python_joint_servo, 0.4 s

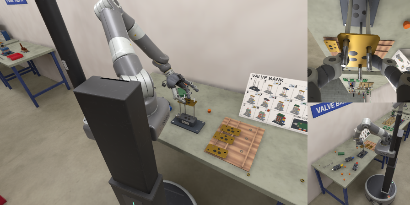R joints -50 47 -44 127 -12 37 17, 433 -85 199, -13 -57 -81, 98 -22 0, 34, tips 0 -29 176, 30 94 177, 0 28 179, -30 94 176. Torso joints 937. Base. Camera -457 -360 860, 71 40 -59, 41 -90 -12
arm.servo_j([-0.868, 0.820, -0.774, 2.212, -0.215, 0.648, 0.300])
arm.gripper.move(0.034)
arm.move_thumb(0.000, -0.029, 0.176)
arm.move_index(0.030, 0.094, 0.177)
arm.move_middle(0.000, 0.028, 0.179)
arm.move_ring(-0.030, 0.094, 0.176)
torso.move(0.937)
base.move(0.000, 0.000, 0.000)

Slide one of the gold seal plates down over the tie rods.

arm.servo_j([-0.779, 1.007, -0.644, 2.152, -0.107, 0.490, 0.376])
arm.gripper.move(0.019)
arm.move_thumb(0.000, -0.015, 0.172)
arm.move_middle(0.000, 0.007, 0.172)
